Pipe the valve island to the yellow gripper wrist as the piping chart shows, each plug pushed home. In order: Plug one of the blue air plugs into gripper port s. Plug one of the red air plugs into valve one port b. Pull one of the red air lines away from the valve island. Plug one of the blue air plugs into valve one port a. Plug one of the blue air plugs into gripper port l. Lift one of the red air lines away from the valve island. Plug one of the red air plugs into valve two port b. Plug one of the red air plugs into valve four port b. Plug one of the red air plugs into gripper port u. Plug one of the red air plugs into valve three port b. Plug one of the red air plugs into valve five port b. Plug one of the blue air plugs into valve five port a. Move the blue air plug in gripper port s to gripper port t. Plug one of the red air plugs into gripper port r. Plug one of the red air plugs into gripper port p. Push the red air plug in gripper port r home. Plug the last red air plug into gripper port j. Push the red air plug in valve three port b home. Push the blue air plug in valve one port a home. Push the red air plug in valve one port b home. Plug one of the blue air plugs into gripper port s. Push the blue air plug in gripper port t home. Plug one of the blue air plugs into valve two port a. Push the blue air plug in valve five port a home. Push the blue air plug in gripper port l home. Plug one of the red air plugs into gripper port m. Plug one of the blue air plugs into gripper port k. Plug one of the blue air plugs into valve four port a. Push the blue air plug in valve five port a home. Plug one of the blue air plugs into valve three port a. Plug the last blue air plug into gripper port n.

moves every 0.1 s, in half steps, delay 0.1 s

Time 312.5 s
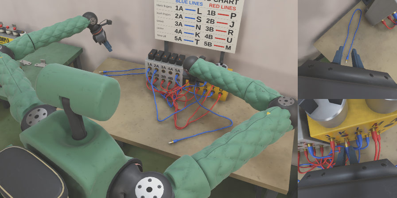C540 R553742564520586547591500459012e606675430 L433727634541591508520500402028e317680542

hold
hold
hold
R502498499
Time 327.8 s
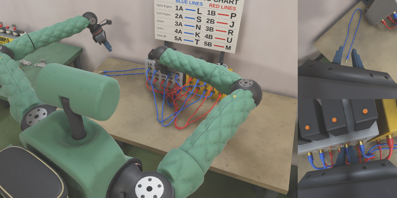C540 R518742587520587545591500459013e581677460 L433727634541591508520500402028e317680542

R501464475500500500500
R520464466
R536478463502498499500
R544492471
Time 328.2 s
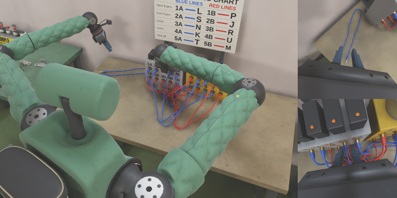C540 R521736582520587545591500459024e587674454 L433727634542591508520500402028e317680542

R534502484e514510487
R521514497e499514503
R510520506e492522511
R507522510e487522515
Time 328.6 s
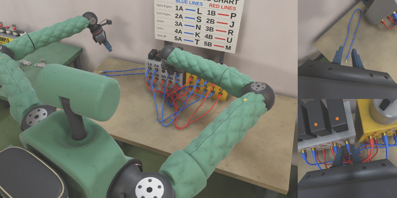C540 R527738580520587546592500460024e589675452 L433727634541591508520500402028e317680542

R506520508
R504510505
R500502500
R499498498
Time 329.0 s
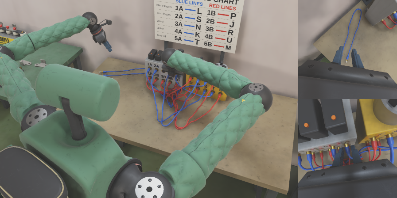C540 R528742582520587545592500460024e589677453 L433727634541591508520500402028e317680542

R499498498502500499476
R501496497
hold
hold
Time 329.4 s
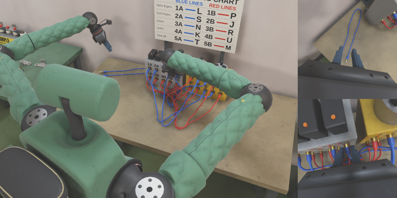C540 R528742582520586546592500460013e589677453 L433727634541591508520500402028e317680542

hold
R502496499
R504496503
R505496506
R506496508
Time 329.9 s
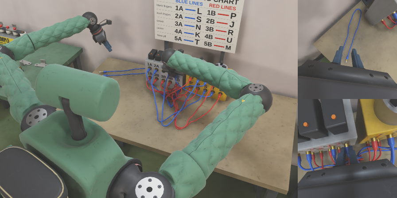C540 R528742582520587545592500460012e588677453 L433726634542591508520500402028e317680542

R508496512
R509496514
R509496514504502500500
hold
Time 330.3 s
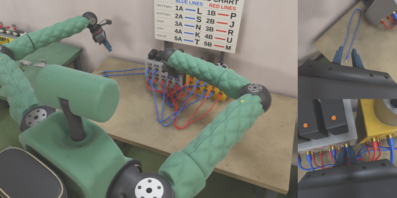C540 R528742582520587544592499460012e588678454 L433726634542591508520500402028e318680542

R507496510
R505496506
R504496505
hold
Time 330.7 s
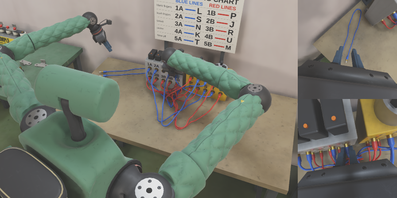C540 R528742582520587545592500460012e588678453 L433727634541591508520500402028e318680542

hold
hold
R506496508503504501500
R506496513501506502500
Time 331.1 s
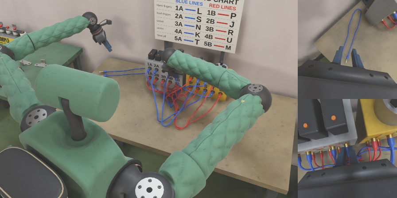C540 R528742582520587544591500460012e588678454 L433727634541591508520500402028e318680542

hold
R508496512504502498500
R508498512508498498500
R510498511510494498500
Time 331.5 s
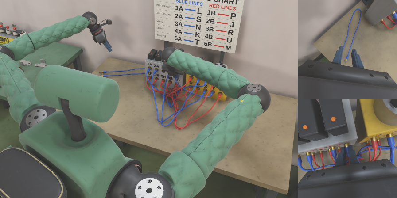C540 R528742582520588543591500459012e588678454 L433727634542591508520500402028e318680542

R508498512508498498500
R508496512504504498500
R504496509
R504496503
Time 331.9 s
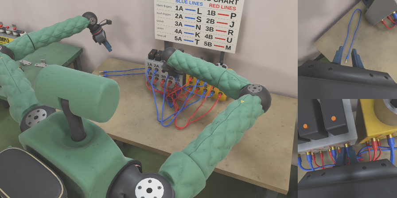C540 R528742582520588544591499459012e588678454 L433727634541591508520500402028e318680542

R504496503506500499500
hold
hold
R500496496500500500500
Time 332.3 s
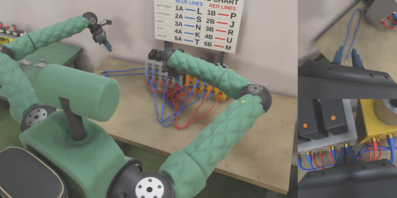C540 R528742582520587545592500460012e588678453 L433727634541591508520500402028e318680542

hold
hold
hold
R500496496500500500500
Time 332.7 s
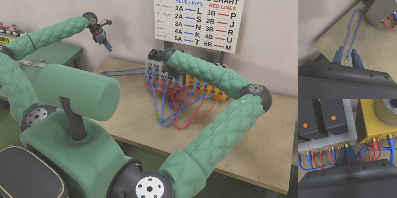C540 R528742582520587545592500460012e589678453 L433727634541591508520500402028e317680542

hold
hold
hold
R500496496500502500515
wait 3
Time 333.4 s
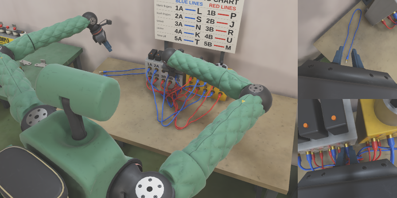C540 R528742582520587545592500460026e589678453 L433727634541591508520500402028e317680542

R499490494 L501498497500496500507
R497472488504502500500 L499502498500482500500
R496454478 L498506501502464499500
R505448454502498499500 L495508503502448499500
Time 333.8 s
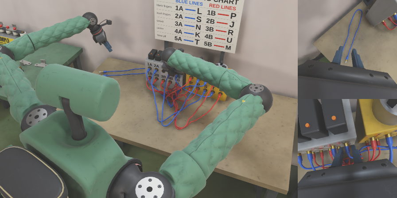C540 R527738580520586546591500459027e590676451 L433728634540591514532500405035e316681541

R522452430498496501500e534480460 L493510503501440497500
R549468406498492501500e556486432 L493512503501434497500
R570482394498488501500e570498409 L493512503502434499500
R578494388496486502500e573508397 L493512503502434499500
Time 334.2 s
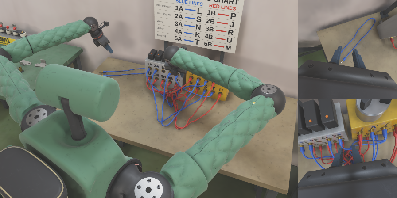C540 R534731565518587547593500463027e603672435 L431731636533590529567500425035e314681540

R577496386496486502500e567510393 L491514504502434499500
R576496385496488502500e562506387 L488516503502434499500
R577494386496488502500e556506383 L486514502502436499500
R579492386496486502500e549510380 L487514501502436499500
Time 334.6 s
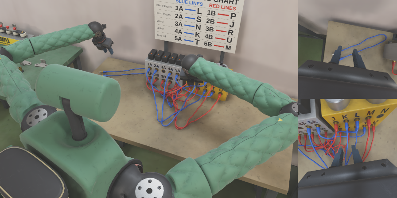C540 R550730542513588547596500472027e617672410 L429734637516589542593500464035e316682541

R578492384496486500500e546514372 L488512499502434499500
R582494382496488500500e538510369 L488514499503434501500
R580496383496488502500e530508367 L488514497501434502500
R579494386498486501500 L488514497501434502500
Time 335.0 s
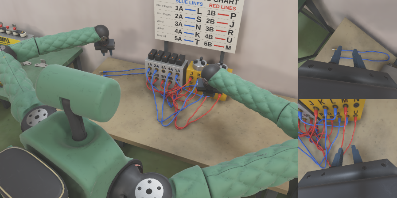C540 R568729516508589546598500482027e626673380 L426738637492589545599500517035e322681545

R578492384498486501500 L488514497503434501500e556488534
R575494387496488502500 L488514497503436501500
R578494384496488500500e500514368 L488512497503434501500
R579494386496488500500e492514371 L489514494501434502500
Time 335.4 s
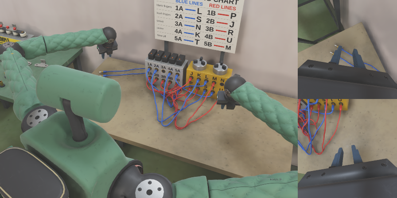C540 R583728495504589545600500491027e628676349 L424742637474588539583500555035e331679550

R577494386497488499500e485518374 L490514494501434502500
R575494392498488501500e480518381 L489514492501434502500
R565494403498488501500e477512400 L491512491501434502500
R547494427498492501500e482512433 L491514491501434502500
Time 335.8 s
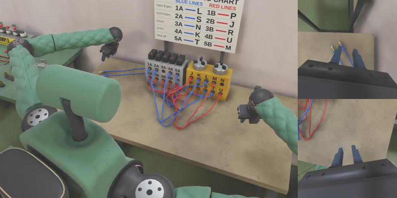C540 R598727473500590544600500499027e623679322 L422745636458588523549500587035e340679555

R533496452497494499500 L492516493501436502500
R514498478 L493522494501440502500
R505498491 L495532494499448503500
L497540495499468503500
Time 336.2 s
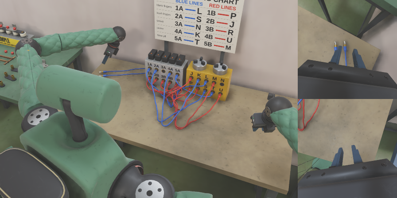C540 R604727464498590543600500503027e621680315 L420750635451587503505500600035e347682559

L497542495500486500500
L498526496
hold
L499496498
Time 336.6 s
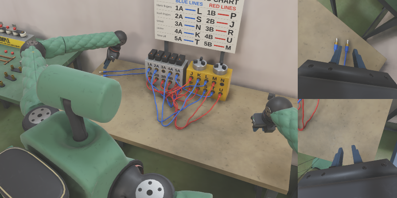C540 R604727464499591542600500503027e621680315 L420757634450587497495500600035e349685559

hold
hold
hold
hold
R497498499 L497498499
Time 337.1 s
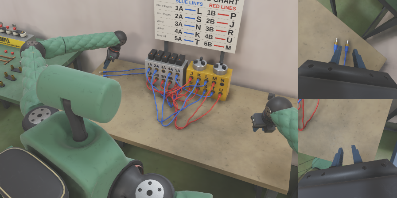C540 R604727464499591542600500503027e621680315 L420757634450587497495500600035e349685559

hold
hold
R499496498
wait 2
L496506497500496500500
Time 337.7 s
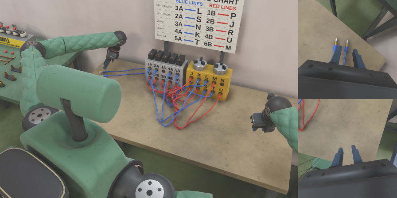C540 R604727465499591542600500503027e621680316 L420758635450587497495500600035e348685559

L490522498500492500500
L489528496500492500500
L494522496502494499500e515506504
L496516497
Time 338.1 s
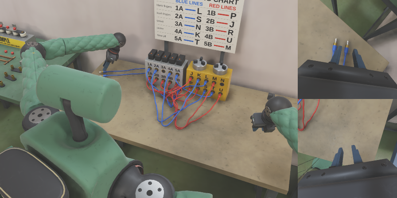C540 R604727465499591542600500503027e621680316 L418763634451587495490500600035e349686559

L498512496
R501498497 L498514496
L499512498
L499510498
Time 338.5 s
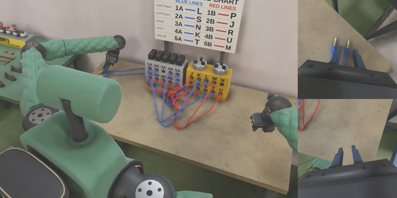C540 R604727465499591542600500503027e621680316 L418766634451587495490500599035e349687559

L499506498
hold
hold
L498496496500500500466
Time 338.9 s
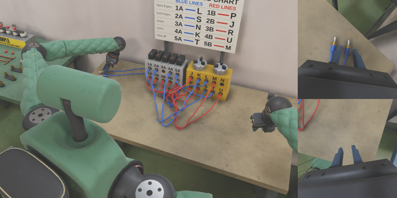C540 R604727465499591542600500503027e621680316 L418768635451587495490500599035e349688559

hold
L499496498
hold
hold
hold
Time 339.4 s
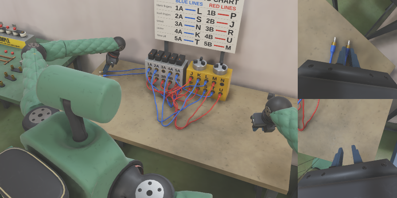C540 R604727465499591542600500503027e621680316 L418768635451587495490500599012e349688559

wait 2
L504470498
L506444495500502500500
L512430483500514500500
L518434467500528500500e495478498
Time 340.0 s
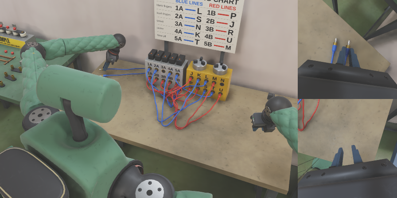C540 R604727465499591542600500503027e621680316 L419759633451587497494500600012e347685559

L523452450500544500500e483476492
L527470436500554500500
L527484430500560500500
L529486429500562500500
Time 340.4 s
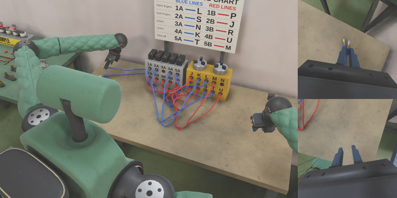C540 R604727465499591543600500503027e621680316 L425752621453587516531499595012e339682555

L529488431498560501500
L530486428498562501500
L530486428500562500500e471494485
L530486428500562500500
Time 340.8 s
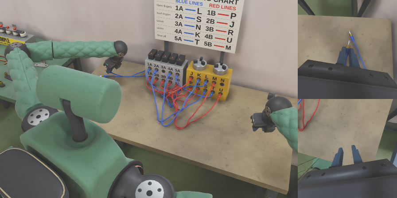C540 R604727465499591542600500503027e621680316 L431750607464587535569500572012e331682551

L532486427500562500500
L533488425498562501500
L532486427497560499500
L533486425499562498500
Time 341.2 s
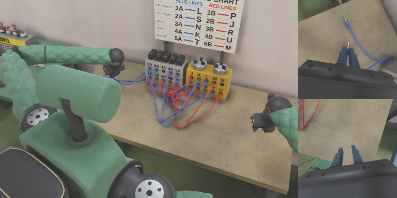C540 R604727465499591543600500503027e622680316 L438748592482587547594500535012e324682547

L533488425499562498500e474498483
L534488422500562500500
L537486423500562500500
L545486426500560500500
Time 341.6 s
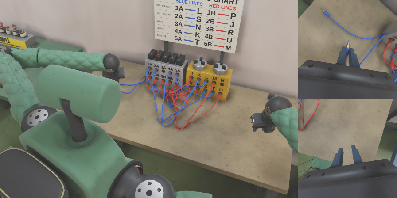C540 R604727465499591543600500503027e622680316 L446745576504587550600500491012e318683542

L568482442499552498500
L592478466497540499500e562480542
L614476488498526501500e602468562
L623474508500512500500e625466567
